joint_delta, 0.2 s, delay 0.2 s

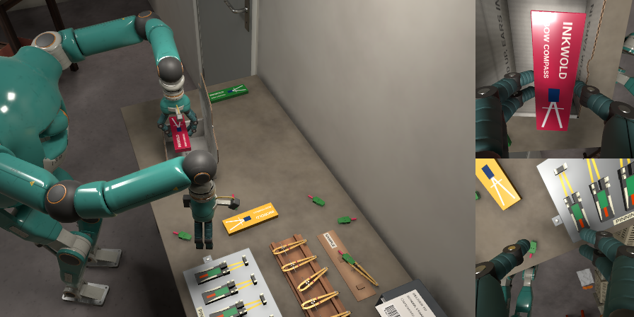R joints 108 53 -52 48 77 -106 104, 666 -309 133, 0 0 -100, 6 -100 0, 63, tips 0 -41 146, 12 40 147, -12 40 147. L joints 118 50 -74 93 -81 93 -91, 520 68 112, -1 1 -100, -95 -33 0, 45, tips 0 31 145, 12 -31 146, -12 -31 146. Torso joints 381. Base. Camera 805 -866 986, -7 69 -72, 100 9 -1

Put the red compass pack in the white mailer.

R500500500499500500499501t500500500i500500499m500500500 L505465497460492498496485t500486496i500511497m500511497 B500500500
